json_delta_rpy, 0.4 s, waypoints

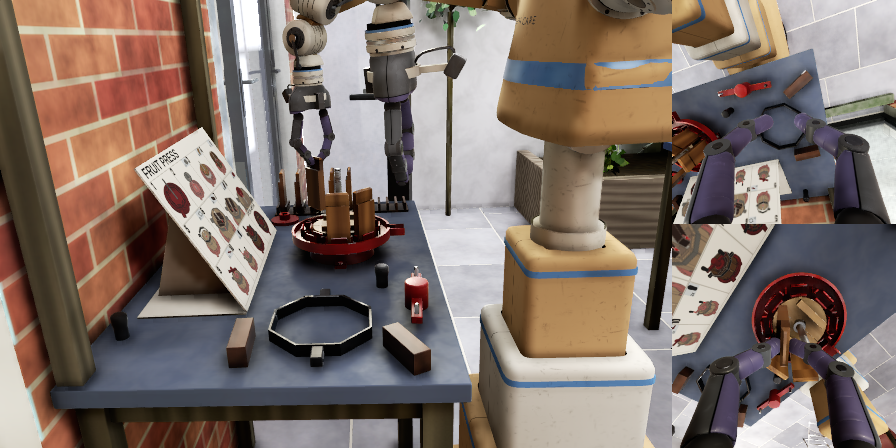R 470 -146 211, -1 -1 -100, -77 -64 1, 3, tips 0 -10 145, 0 10 146. L 310 247 275, -9 -6 -99, 23 97 -8, 22, tips 0 19 146, 0 -19 146. Base. Camera 353 950 441, 7 -94 -32, -100 -5 -5

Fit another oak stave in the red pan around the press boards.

{"right": {"position": {"x": 5.0, "y": 49.5, "z": -30.6}, "rotation": {"roll": 0.3, "pitch": -0.8, "yaw": 5.3}, "grip": 0.00, "thumb": {"thumb_x": 0.0, "thumb_y": 13.5, "thumb_z": -6.1}, "index": {"index_x": 0.0, "index_y": -21.1, "index_z": -10.2}}, "left": {"position": {"x": -0.1, "y": 0.6, "z": -0.1}, "index": {"index_x": 0.0, "index_y": -0.6, "index_z": -0.1}}, "base": {"forward": -0.1, "left": 0.1, "turn_left": 0.0}}
